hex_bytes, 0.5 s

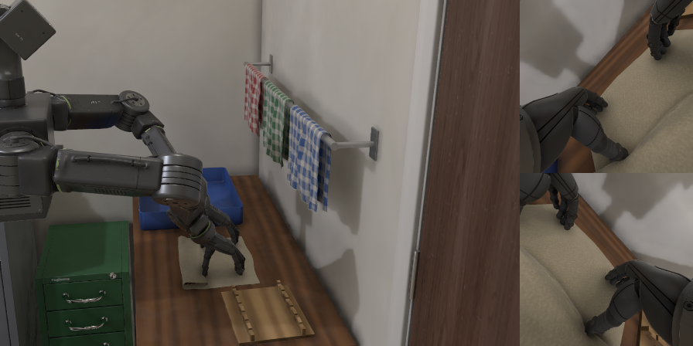R -83 768 1436, -2 100 -1, 95 2 32, 73, tips 12 -4 104, 18 82 105, 3 82 105, -11 82 103, -23 81 89. L -101 768 1590, -1 100 -1, -100 -1 -9, 74, tips 13 5 104, 18 -82 105, 4 -82 105, -11 -82 102, -23 -80 90. Base. Camera 781, 1 33 94, 100 -2 0

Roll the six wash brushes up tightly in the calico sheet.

8017F580580080080008D8008008008017F28008008008007FF7F080080080080080080B8028008008000C57F67E7803800800800800800800800800800800800800800800800
